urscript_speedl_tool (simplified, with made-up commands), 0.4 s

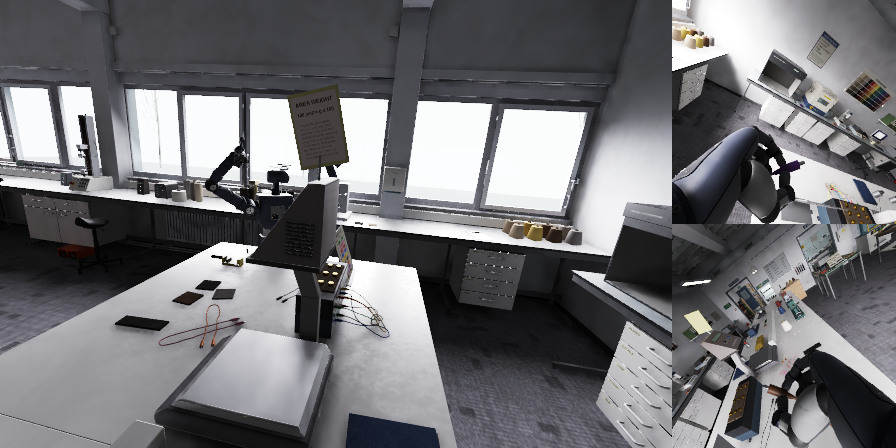R -574 112 1836, 78 38 -49, -56 10 -82, 2, tips 18 34 106, 19 57 108, 6 45 63, -10 43 56, -22 42 51. L 18 88 2198, 3 38 -92, -99 -10 -8, 1, tips 17 -35 106, 18 -57 108, 6 -45 62, -10 -43 56, -22 -42 51. Base. Camera 761, 2 25 97, 100 -7 0

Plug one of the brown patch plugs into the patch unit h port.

right: speedl(in_tool([0.047, -0.006, -0.018, 0.00, 0.00, 0.00]), a=5)
right: rq_move(255)
right: set_thumb([0.000, 0.000, 0.000])
right: set_index([0.000, 0.000, 0.000])
right: set_middle([0.000, 0.000, 0.000])
right: set_ring([0.000, 0.000, 0.000])
right: set_little([0.000, 0.000, 0.000])
left: speedl(in_tool([0.000, 0.000, 0.000, 0.00, 0.00, 0.00]), a=5)
left: rq_move(255)
left: set_thumb([0.000, 0.000, 0.000])
left: set_index([0.000, 0.000, 0.000])
left: set_middle([0.000, 0.000, 0.000])
left: set_ring([0.000, 0.000, 0.000])
left: set_little([0.000, 0.000, 0.000])
set_base([0.000, 0.000, 0.000])
